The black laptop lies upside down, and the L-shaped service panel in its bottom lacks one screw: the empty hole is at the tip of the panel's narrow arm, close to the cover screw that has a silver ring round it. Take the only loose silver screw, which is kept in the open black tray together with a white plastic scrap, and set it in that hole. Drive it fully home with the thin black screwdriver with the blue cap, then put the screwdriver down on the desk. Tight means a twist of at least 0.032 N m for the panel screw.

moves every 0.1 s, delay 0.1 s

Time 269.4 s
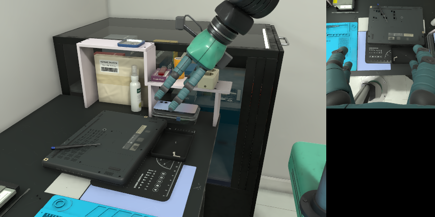C526 R507559400444581515526500597126t518426647i518574647m482574647r482426647e593461360

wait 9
R497501501t500501500i500499500m500499500r500501500
R481504507499497500500t500512500i500488500m500488500r500512500
R462509514499494501500
R450513519499492501500t500510499i500490499m500490499r500511499
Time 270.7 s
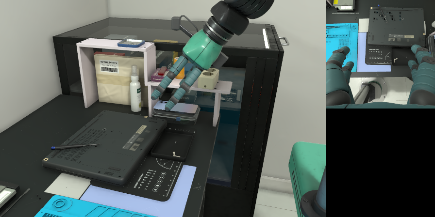C526 R501561402443581512523501597112t518436647i518564647m482564647r482436647e587463363

R447515520499492502500t500507499i500490499m500490499r500510499
R449515518499492503500t500506500i500489500m500489500r500511500
R450517518499492504500t500506500i500488500m500488500r500512500
R451520518500492505500t500506500i500488498m500488498r500512498
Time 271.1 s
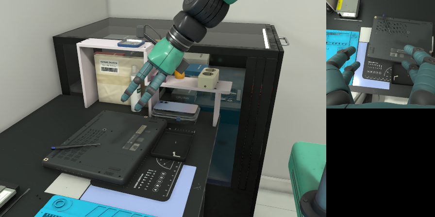C526 R480567408440580505512503599092t518444647i518552647m482552647r482449647e570472374

R451521518500492505500t500507500i500488494m500488494r500512494
R452524518500492506500t500508500i500487488m500487488r500513488
R453526518500491507500t500509499i500487486m500487486r500513486
R454529517500491508500t500509495i500489490m500489490r500511490
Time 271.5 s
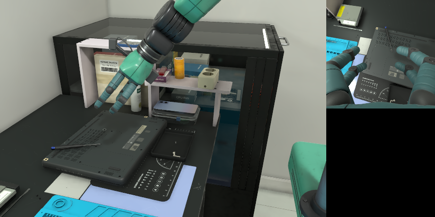C526 R462576414435576497501504600064t518454646i518534635m482534635r482466635e555484384

R456531517501491508500t500509491i500490495m500490495r500510495
R458534516501491508500t500510488i500490499m500490499r500509499
R460536516502492509500t500511489i500495500m500495500r500505500
R462539515502494508500t500510493i500495500m500495500r500505500
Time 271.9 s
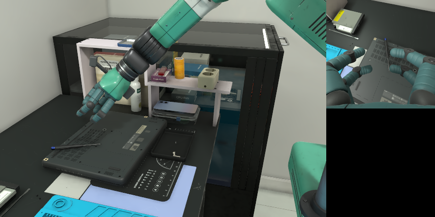C526 R445589420428569490488502599039t518468634i518523631m482523631r482477631e542503393

R466539513502496507500t500508497i500496500m500496500r500504500
R478526508t500507499
Rt500506500
R499500501500500501500t500505500
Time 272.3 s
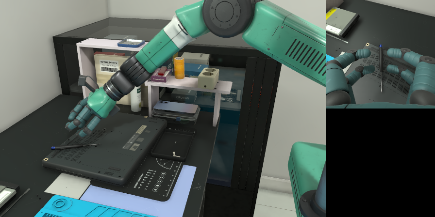C526 R435599423425565488484500599026t518477631i518519631m482519631r482481631e536517397

Rt500500499i500499499m500499499r500501499
Rt500502499i500495498m500495498r500505498
R495505499t500502500i500501500m500501500r500499500
R487513497i500501501m500501501r500499501
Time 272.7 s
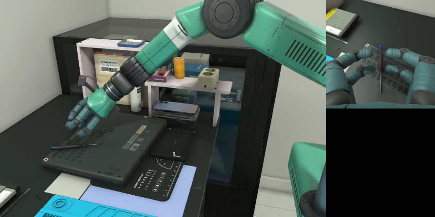C526 R435600423424564488484500599021t518480630i518517630m482517630r482483630e535517397

R481522496
R483525497500501500500
R489523498
R494519499
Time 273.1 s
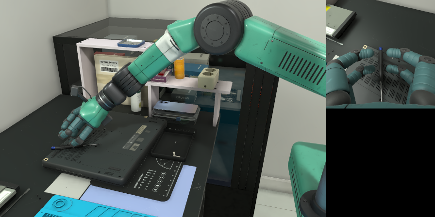C526 R429607422425565488485500599022t518481631i518519631m482519631r482481631e532525397

R497514500
R499509500
R500505500
hold
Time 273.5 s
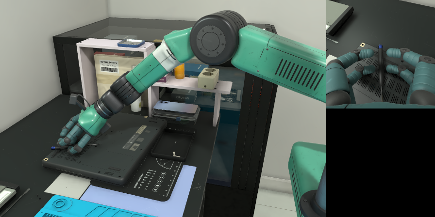C526 R428613422424564488485500599022t518481631i518519631m482519631r482481631e530530397

hold
hold
Rt500505500i500495500m500495500r500505500
hold
Ri500495500m500495500r500505500
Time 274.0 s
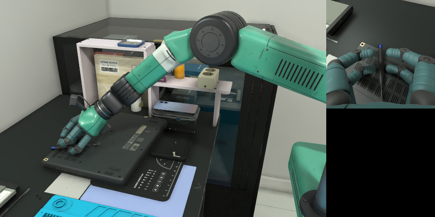C526 R428613422424564488485500599015t518485631i518516631m482516631r482484631e530530397

Rt500503500i500495500m500495500r500505500
Rt500503500i500495500m500495500r500505500
Rt500503500i500495500m500495500r500505500
Rt500504500i500494500m500500499r500500499
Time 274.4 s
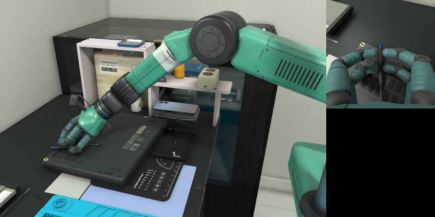C526 R428613422424564488485500599006t518488631i518510631m482512632r482488632e530530397

Rt500504500i500495500r500500499
Rt500504500i500495500m500500499
Rt500504500
Rt500502499i500499499
Rt500501498i500496497m500496498r500504498
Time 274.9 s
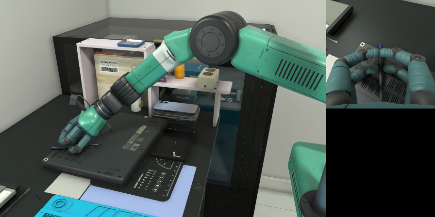C526 R428613422424564488485500599000t518492630i518505631m482512631r482488631e530530397

hold
R500497500t500501499i500495498m500496498r500504498
R501493500t500502499i500496498
R509490497
R519490493
R525493491
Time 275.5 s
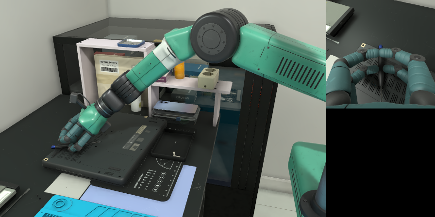C526 R430610421424564488485500599000t518492630i518505631m482512630r482488631e531525397

R527496490
R527498490
R527499490t500501499i500497498
R527500490
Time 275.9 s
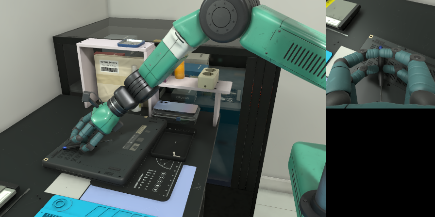C526 R441609418424564489485500599000t518492630i518505631m482512630r482488631e535515396

R527503491
R526506491
R523509492
R515509494
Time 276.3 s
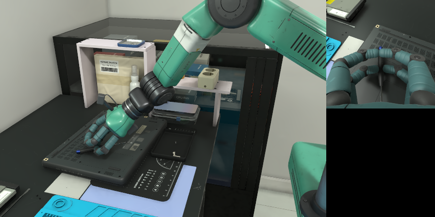C526 R451610414424564489485500599000t518492630i518504630m482512630r482488631e538510396

R506506497
R501504499i500498498
R500502500
hold
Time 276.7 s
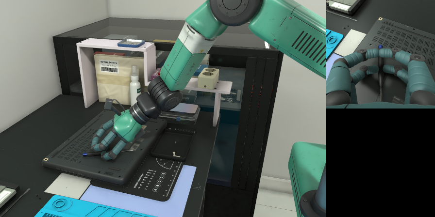C526 R454612413424564488485500599000t518492630i518505630m482512630r482488630e539511396

hold
Rt500500499i500499499m500497499r500503499
Rt500495500i500506500m500501499r500499499
Rt500490501i500513501m500506500r500494500
Rt500490501i500514501m500507500r500493500
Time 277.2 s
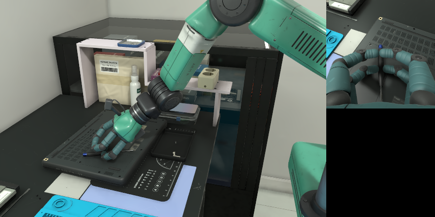C526 R454612413424564488485500599007t518487630i518510630m482513630r482487630e538511396

Rm500507501r500493501
Ri500505500
Ri500501500m500501500r500499500
hold
R500499500
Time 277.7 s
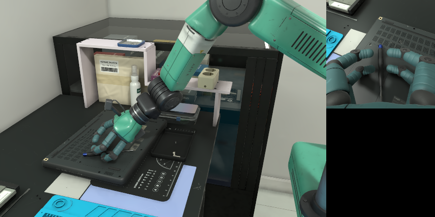C526 R454612413424564488485500599023t518480631i518519631m482519631r482481631e538511396

R500498500
R500498499501500496500
R499500499501500489500
R498501499502499485500
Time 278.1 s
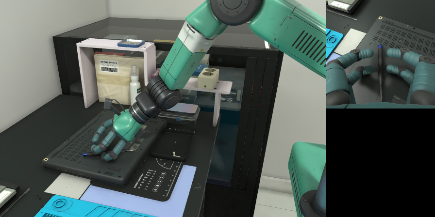C526 R454612413428569489485500599023t518480631i518519631m482519631r482481631e538510395

R498502500502499484500
R498502501502500485500
R498501500502500485500
R498502500502500485500
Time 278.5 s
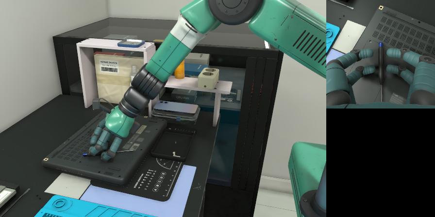C526 R453613413444582490484501599023t518480631i518519631m482519631r482481631e536510392

R499502500502500484500
R499503500502500482500
R499504501503500481500
R500504502503500480500
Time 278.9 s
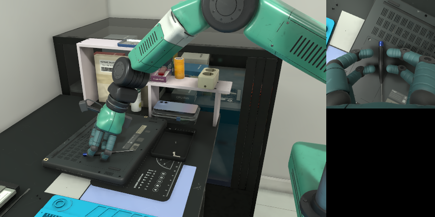C526 R453614413463593493483501599023t518480631i518519631m482519631r482481631e532514389

R500504501503500481500
R500503501503500481500
R499504500503500481500
R499503501502500482500
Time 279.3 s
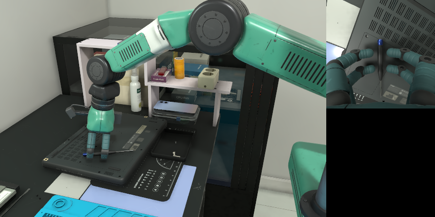C526 R454615413485599497483501599023t518480631i518519631m482519631r482481631e528522387

R500503500502500485500
R501503500501500491500
R501503500
hold
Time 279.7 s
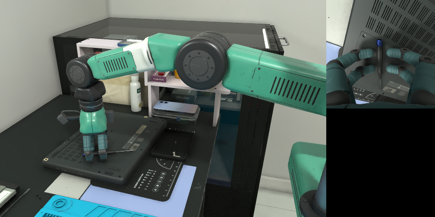C526 R454617414502600499484501599023t518480631i518519631m482519631r482481631e522540386

hold
hold
Rt500506500i500495500m500495500r500505500
hold
Rt500505500i500495500m500495500r500505500
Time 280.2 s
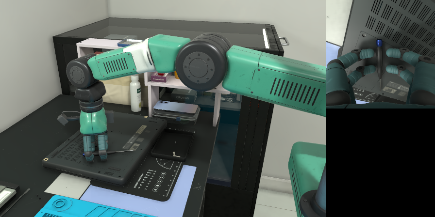C526 R454617414502600499484501599015t518485631i518516631m482516631r482484631e522540386

Rt500503500i500495500m500495500r500505500
Rt500503500i500495500m500495500r500505500
Rt500503500i500495500m500495500r500505500
Rt500499499i500498499m500498499r500502499
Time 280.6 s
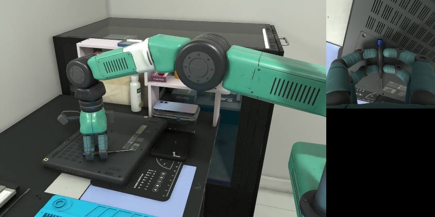C526 R454617414501600499484501599009t518488631i518512632m482512631r482488631e522539386

R500501500t500501497i500495496m500495496r500505496
hold
hold
R500500500t500501500i500498500m500497499
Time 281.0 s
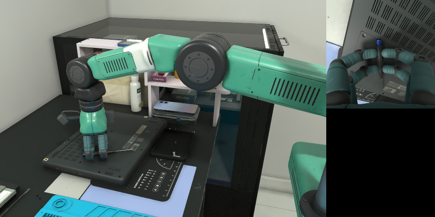C526 R454617414502600499484501599007t518487629i518510629m482511629r482489629e522540386

R500497500r500504499
R500492500i500498499
R500486500
R500484500m500496498
R500489500i500498499r500504498
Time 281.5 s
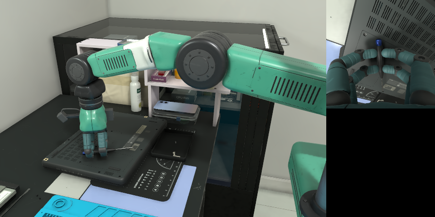C526 R454613414501600499484501599007t518487630i518510630m482511630r482489630e522537386

hold
hold
R502494501504500503500
R505489502508499506500t500505498i500493496m500491495r500509495
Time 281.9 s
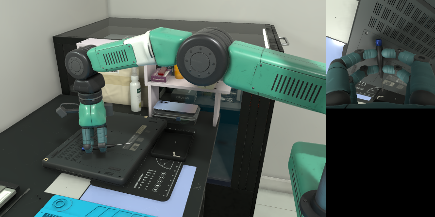C526 R454612414501600499484501599007t518487630i518510630m482511630r482489630e523535385

R507482501511499509500t500507496i500490494m500488493r500512492
R510482501512498511500i500489494r500513492
R512480502512497513500t500507496i500488493m500487492r500514491
R516479502512496516500i500487493r500515491
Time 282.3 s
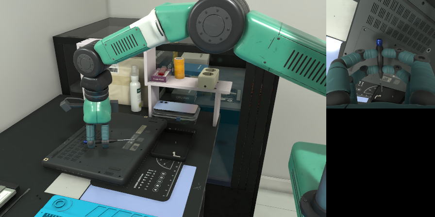C526 R456605415488598513483485597006t518488629i518510630m482510630r482489630e530511381

R519479502511495517500t500508495i500487492m500486491r500515490
R521480502509495518500i500486492m500485491r500516490
R523480503507495519500t500509495i500485491m500484490r500517489
R524482504505495520500
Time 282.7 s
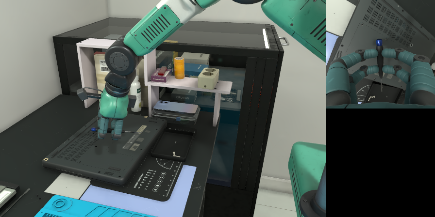C526 R463597417464590525482468593006t518488630i518510630m482510630r482489630e543493378

R525483505504496520500t500510494i500484490m500483489r500518488
R527485507503497521500t500510493i500483489m500482488r500519487
R528486508501498521500
R528488509499498522500t500511493i500482488m500481487r500521486
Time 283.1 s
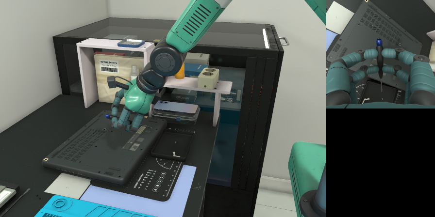C526 R472590419440576526488459591005t518489630i518510630m482510630r482489630e554484381

R527489510498499522500
R528491512496500521500
R528493512495501521500
R527495513494502521500
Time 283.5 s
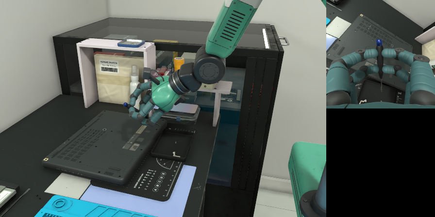C526 R483585423421557523499461592005t518489630i518510630m482510630r482489630e561483389

R526497513494503521500
R526498514493503520500
R526500514493503520500
R525502514492503520500
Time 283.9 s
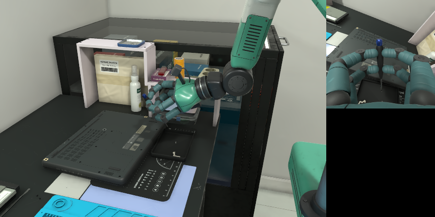C526 R493584429409536522511472595005t518489630i518510630m482510630r482489630e564489402

R524504513492503520500
R523506513492503520500
R523509512492503520500
R521515512492503517500
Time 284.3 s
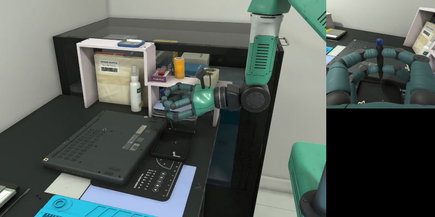C526 R501584433404517522520485597005t518489630i518510630m482510630r482489630e565498413

R518521511492503514500
R512518508495502509500
hold
hold
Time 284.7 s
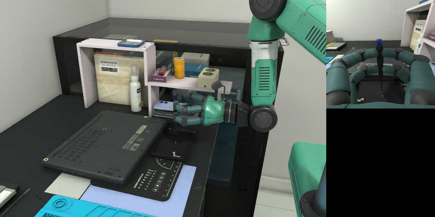C526 R508591438403500525525500597005t518489630i518510630m482510630r482489630e567515426

hold
hold
R500504501
R500507501
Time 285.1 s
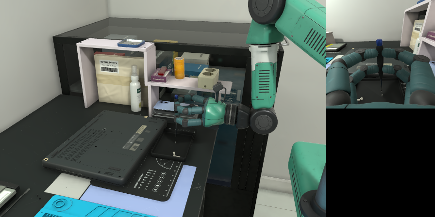C526 R508591438403500525525500597005t518489630i518510630m482510630r482489630e566515426

R500507501
R500506501
R500505500
R500505500
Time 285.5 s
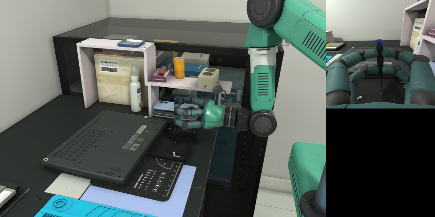C526 R508593438403500525525500597005t518489630i518510630m482510630r482489630e566518427

R500505500t500511492r500521485
R500504500
hold
R500501500
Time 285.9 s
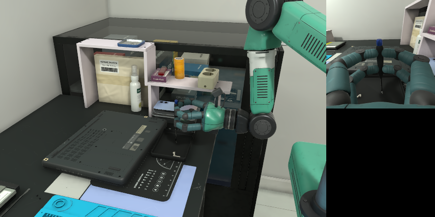C526 R508595438403500525525500597005t518489630i518510630m482510630r482489630e566520428

hold
hold
hold
hold
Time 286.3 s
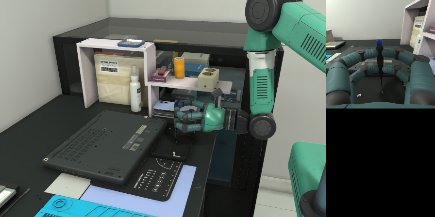C526 R508595438403500525525500597005t518489630i518510630m482510630r482489630e566520428

hold
hold
hold
hold
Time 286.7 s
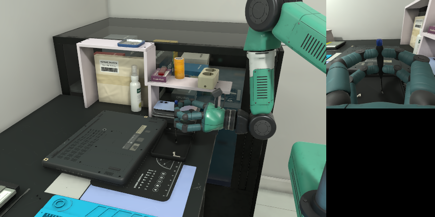C526 R508595438403500525525500597005t518489630i518510630m482510630r482489630e566520428

hold
hold
hold
hold
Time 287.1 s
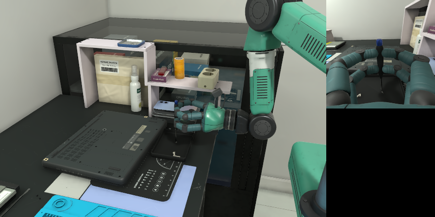C526 R508595438403500525525500597005t518489630i518510630m482510630r482489630e566520428

hold
hold
hold
hold
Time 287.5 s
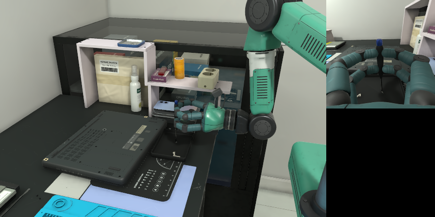C526 R508595438403500525525500597005t518489630i518510630m482510630r482489630e566520428

hold
hold
hold
hold
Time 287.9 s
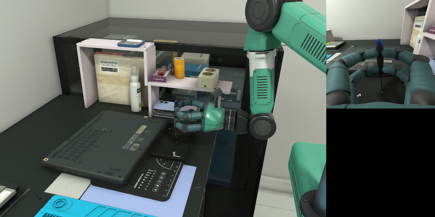C526 R508595438403500525525500597005t518489630i518510630m482510630r482489630e566520428

hold
hold
hold
hold
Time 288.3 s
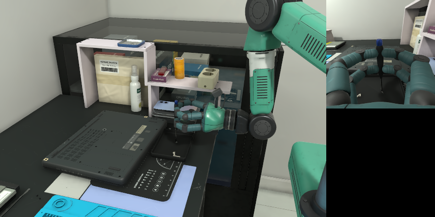C526 R508595438403500525525500597005t518489630i518510630m482510630r482489630e566520428

hold
hold
hold
hold
